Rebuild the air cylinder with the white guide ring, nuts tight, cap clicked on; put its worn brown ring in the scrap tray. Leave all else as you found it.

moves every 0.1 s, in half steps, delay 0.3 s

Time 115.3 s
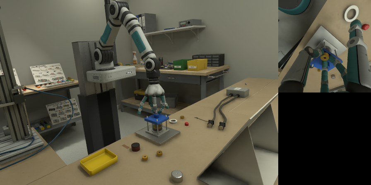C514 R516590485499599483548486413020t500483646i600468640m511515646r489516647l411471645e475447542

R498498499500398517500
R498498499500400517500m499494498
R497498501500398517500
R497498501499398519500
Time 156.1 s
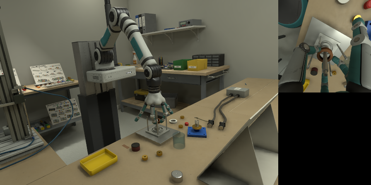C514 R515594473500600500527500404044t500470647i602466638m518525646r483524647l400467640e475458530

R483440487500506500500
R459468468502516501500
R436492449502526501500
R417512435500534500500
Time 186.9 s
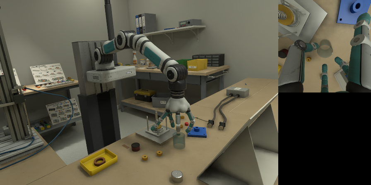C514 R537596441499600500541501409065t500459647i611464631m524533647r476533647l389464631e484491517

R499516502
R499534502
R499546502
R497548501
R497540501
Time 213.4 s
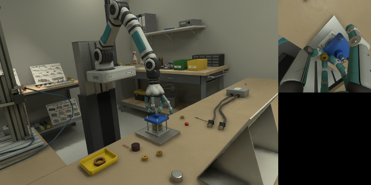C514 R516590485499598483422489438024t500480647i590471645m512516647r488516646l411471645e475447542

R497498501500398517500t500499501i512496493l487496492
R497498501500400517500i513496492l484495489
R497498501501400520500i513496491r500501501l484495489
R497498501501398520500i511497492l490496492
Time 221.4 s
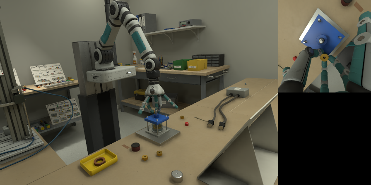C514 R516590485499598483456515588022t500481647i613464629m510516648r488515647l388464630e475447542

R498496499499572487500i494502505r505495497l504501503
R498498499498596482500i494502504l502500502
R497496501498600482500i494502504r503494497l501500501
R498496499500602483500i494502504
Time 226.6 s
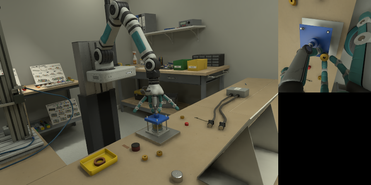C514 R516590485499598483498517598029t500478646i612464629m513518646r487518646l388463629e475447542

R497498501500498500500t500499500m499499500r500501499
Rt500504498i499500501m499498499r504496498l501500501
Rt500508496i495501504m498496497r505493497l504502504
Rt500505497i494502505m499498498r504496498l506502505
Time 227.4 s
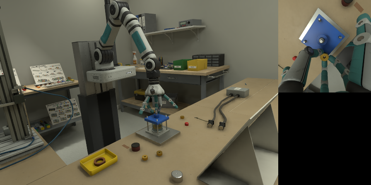C514 R516590485499598483456515588021t500482647i610464632m511515646r489515647l390464631e475447542

R497498501498600482500t500508496i494502504m496495497r503493497l506502504
R497498501498602482500t500509495i493502504r503492496l506502504
R497498501498602482500i493502504l507502504
R497498501500602483500i493502504r503492496l507502504
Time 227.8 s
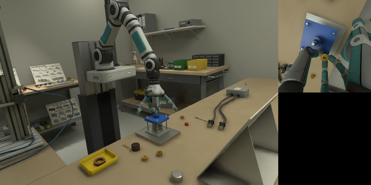C514 R516590485499599483498517599021t500482647i602467638m512515646r490516647l398467638e475447542

R498498499501602481500t500508496i494502503l506502503
R498498499499602480500i495502502l505502503
R497498501498600482500
R497498501498600482500
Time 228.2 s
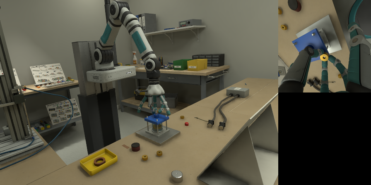C514 R516590485499599483568513572020t500482646i594469643m511514646r489515647l406469642e475447542

R498498499498602482500
R498498499501602481500
R498498499501602481500
R498498499498602482500
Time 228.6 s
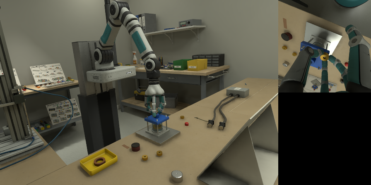C514 R516590485499598482600502504020t500483646i589471645m511515646r489515647l410471645e475447542

R500498500498602482500m494495497r503490496
R498498499499602480500
R498498499499600480500
R498500499498600482500
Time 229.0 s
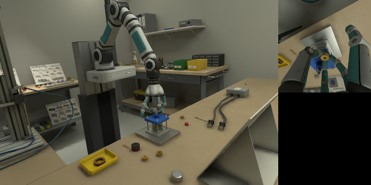C514 R516590485499599483574490433020t500483646i589471645m512515646r490516647l411471645e476447542

R498500499498602482500
R498500499498602482500
R496500499498602482500
R496500499498602482500t500506498m495494496r505491495
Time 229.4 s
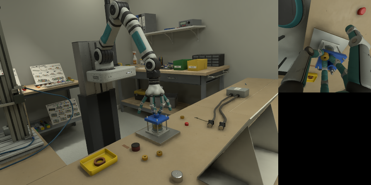C514 R516590486499599483506483402020t500483646i589471645m511516647r489515647l411471645e475447542

R496500499496602482500t500503499m498497498r502496498
R496500500498600482500t500500499m500501500r500501500
R497500501499584485500t500500499m501501500r499501500
R498500499499546491500t500500499r499501500
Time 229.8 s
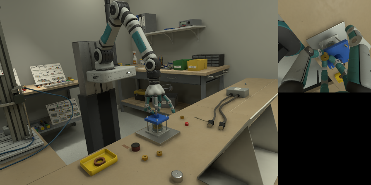C514 R516590485499599483434487426020t500483646i589471645m511516647r489515647l411471645e476447542

R498500499499514497500t500500499m501501500r499501500
Rt500499500i503499499m501502500r498502500l497499499
Rt500496500m502503500r497504500
Rt500496500r497503500l498499499
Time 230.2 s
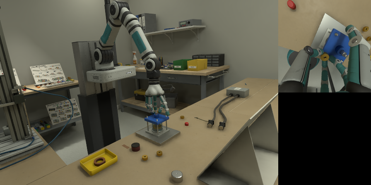C514 R516590485499599483403495475023t500481646i589471645m512516647r488516647l411471645e475447542

Rt500497500i503499498l497499498
R497490501i512496493l491497494
R497472501t500499501i515495490r500500499l485495490
R498454495500492500500i515495490l485495489
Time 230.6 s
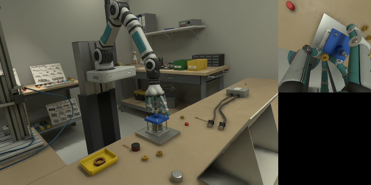C514 R516590485499598483403495476030t500478646i592470644m513519647r486519647l408470644e476447542

R496442482502472505500i510497492m501500500l490497492
R494440466504450508500i506498495l493498494
R494454453505434510500i502499497
R494468447504426512500i504499496
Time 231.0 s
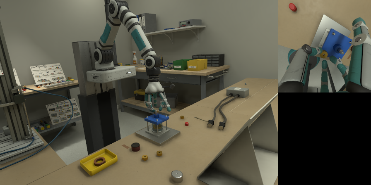C514 R516585485499598483404495474032t500476646i606466635m514519647r485519647l394466636e473445544

R495478445505422510500i504499496
R493484444507418511500
R494488442505416510500
R496494443505416510500
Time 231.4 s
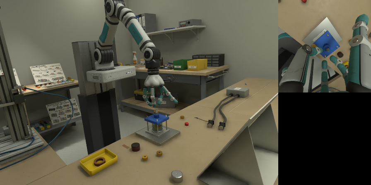C514 R516576477499599485421490439032t500476647i609465633m514519647r485520646l388464630e470443543

R494498442505414508500
R494502440505412508500
R495506438504412508500
R494512440504410506500
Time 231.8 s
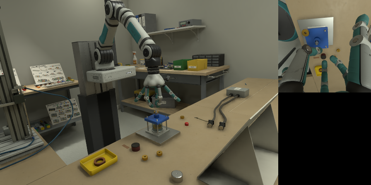C514 R515573463499599489480489403032t500476647i609465633m515519647r485520646l387464629e470448537

R494518440504410506500
R493524438505410504500
R495534438505408504500
R493544438503406503500
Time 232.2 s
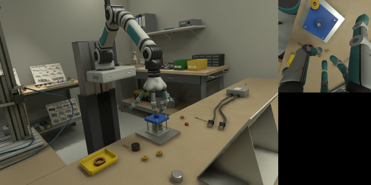C514 R514575450500600493545494411032t500476647i609465633m515519647r485520646l387464629e470457528

R495564438504408501500
R494582442504416501500
R496588460502436501500
R498580476501462498500
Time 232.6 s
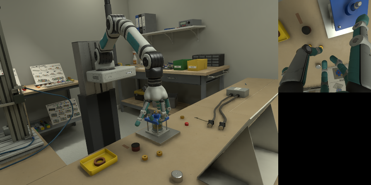C514 R514582436500600498592499460032t500476647i609465633m515519647r485520646l387464629e472471518

R500560489498482499500
R499540497498492499500
R499518502
hold
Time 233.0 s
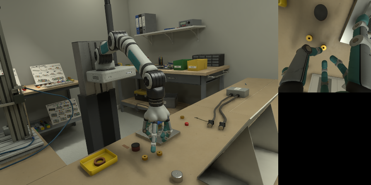C514 R513600427500600501600500508032t500476647i609465633m515519647r485520646l387464629e473494509

R499498502
hold
hold
hold
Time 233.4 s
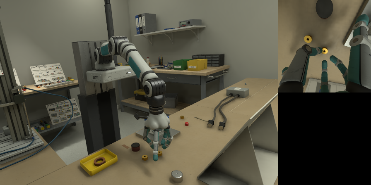C514 R513606426500600500599500511032t500476647i609465633m515519647r485520646l387464630e473498509

R499498502
R501498503
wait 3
R497516501
R497534501
R497540501
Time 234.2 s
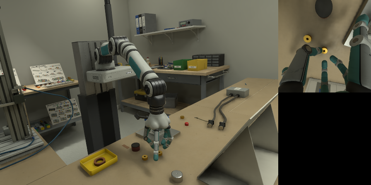C514 R513606426500600500599500511032t500476647i609465633m515519647r485520646l387464630e473498509

R499534502t500502500m499499500r501499500
R499520502t500505500m497496500r503497500
R499506502t500505500
Rt500505500m497496500r503496500
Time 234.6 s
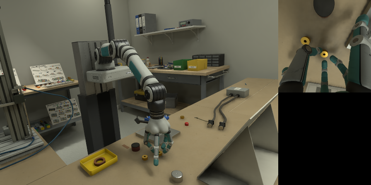C514 R513612426500600500599500511032t500476647i609465633m515519647r485520646l387464630e473503508

Rt500505500m496496500r503496500
Rt500501500m496496500r501498500
Rt500503499m498498499r501498499
R497496501t500506496i502499498m497496496r503496497l501500501
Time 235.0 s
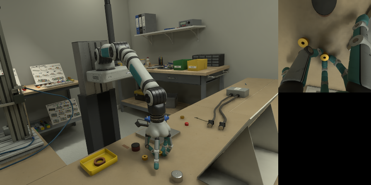C514 R513615426500600500599500511024t500481647i609465633m512516647r488517647l387464630e473506508

R497478503t500510495i499500501m496494495r505494496l505501504
R500454506500496500500t500508495i496501504m496495496l508502506
R501426522500474500500i494502504l506502505
R501412543503450499500i494502504m496495497l506502505
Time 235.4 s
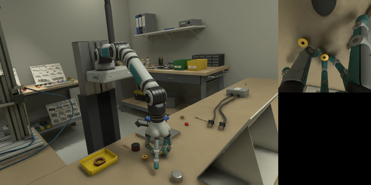C514 R513615426500600500599500511021t500482647i609465633m511515647r488516647l388464630e473506508

R504410563504426500500t500508496i494502504l506502504
R505420579505406498500i493502504m495494496r505493496l506502504
R505434585508396496500i493502504l506502504
R505446585508396496500i493502504l507502504
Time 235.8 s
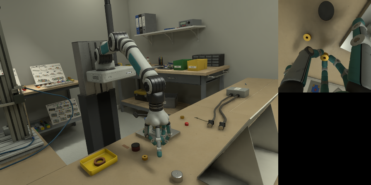C514 R513601430501600501595499530021t500483646i602467638m511514646r489516647l395466636e473489511

R504460581506404496500i493502504
R504470570506416496500i494502503m495495497l506502503
R500484551506436496500l505502503
R500494534503458497500
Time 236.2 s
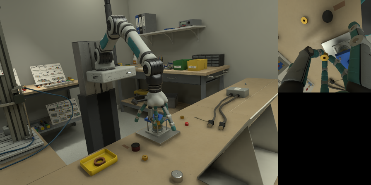C514 R514587448501600505551495586020t500483646i595469642m511514646r489516647l403468641e472469520

R500500517501478498500
R500500506501494498500
hold
R497498501
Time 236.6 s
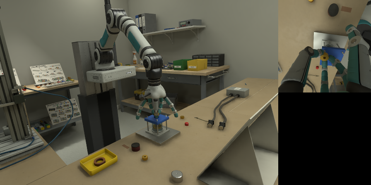C514 R515583460500600508503492600020t500483646i589471645m511515646r489516647l409470645e472461525

hold
hold
R497510501
R496524500
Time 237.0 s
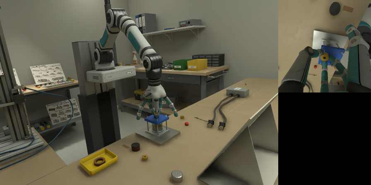C514 R515584460501600509501491600020t500483646i589471645m511515646r489516647l410471645e472460526

R496528500
R497524501
R499514502
hold
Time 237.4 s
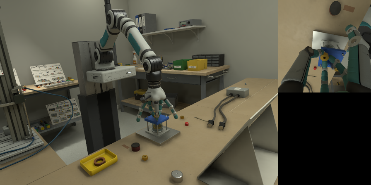C514 R515587460501600509501491600020t500483646i589471645m511515646r489516647l410471645e472462525

hold
R497500501509546505500
R497500501515592510500
R497500501514608514500
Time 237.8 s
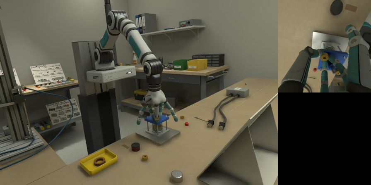C514 R515590460501600508501492600020t500483646i589471645m511514646r488516647l410471645e473463524

R497498501509608516500
R499498504505606517500
R499498504502602518500
R499498502502602518500t500506497r505492495
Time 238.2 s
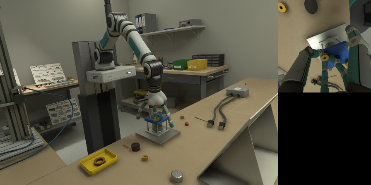C514 R515590460501599516561487578020t500483646i589471645m511514647r489516647l410471645e473466521

R499500502502602518500
R499500502502602518500
R497498501502602518500
R497498503502602518500
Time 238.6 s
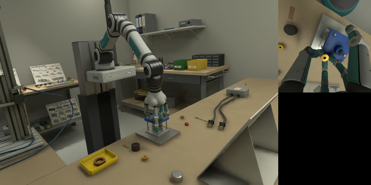C514 R515590460501599517599497512020t500483646i589471645m511514647r489516646l410471645e473467521

R499498504502602518500
R499500502502602518500t500507497m493495496r503492497
R497500501502600518500
R497500503502600518500
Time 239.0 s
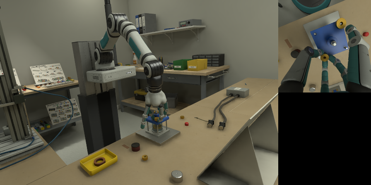C514 R515590460501598517579510440020t500483646i589471645m512514646r490516646l410471645e473467521

R497500503502602518500
R497500503502602518500
R497500503502602518500t500509496m493497497r502493497
R497500503502602518500
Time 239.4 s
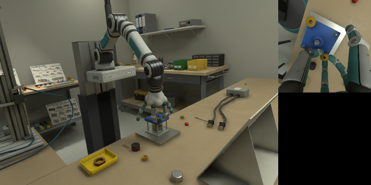C514 R515590460501599517514517402020t500482647i589471645m511513646r490515646l410471645e473467521

R497500503502602518500
R497500503502602518500
R497500503502600518500
R497500503502600518500
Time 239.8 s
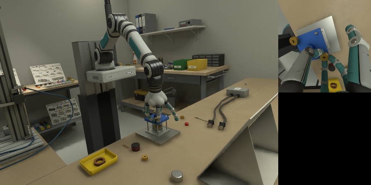C514 R515590460501599517440514421020t500482647i589471645m511513646r489515646l410471645e473467521

R497500503502602518500
R497500503502602518500t500507496m495498498r502494497
R497500503502602518500t500502499m499499499r501498499
R497498503502598518500t500499500m501500500r500500499
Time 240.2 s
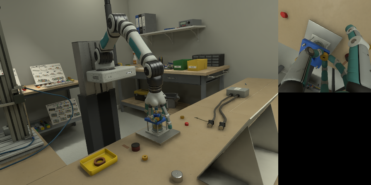C514 R515590460501599517401503485020t500482647i589471645m511513646r489515646l410471645e473468521

R497498503500540506500r500500499
R497500501498460493500t500499500m500501500r499501500
R499498502499412485500t500499500m500502500
R499498502500398483500t500497500m501503500r498503500
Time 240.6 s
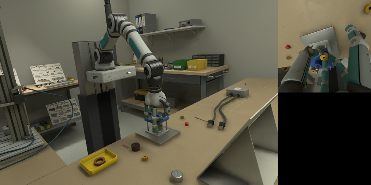C514 R515590460501598518415492552022t500481647i589471645m513513646r488516646l410471645e473468521

R499498502498398482500
R497498501498398482500i502499499m501502500r499501500l499500499
R497498501498398482500t500499499i512496493l488496493
R498498499498398482500i513496492m500502500l484495490
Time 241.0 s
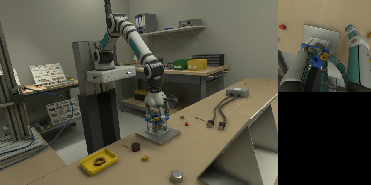C514 R515590460501598518400502492026t500478647i589471645m513516646r487518646l410471645e473468521

R500498500498400482500i513496492l485495490
R499498502500400483500i511497492l489496491
R499498502500398483500i509497494l492497493
R497498501499398480500i507497494l494498495
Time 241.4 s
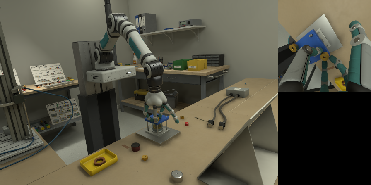C514 R515590460501599517435513425029t500477647i599468639m513518646r486518646l398467638e473468521

R497498501499398480500i505498496
R497498501498400482500
R499498502498400482500
R499498502500398483500
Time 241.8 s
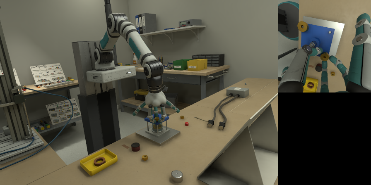C514 R515590460501598517507517402030t500477646i610464631m513518646r486518646l388463630e473468521

R499498502500398483500
R499498502498398482500
R497498501498398482500
R497498501498400482500
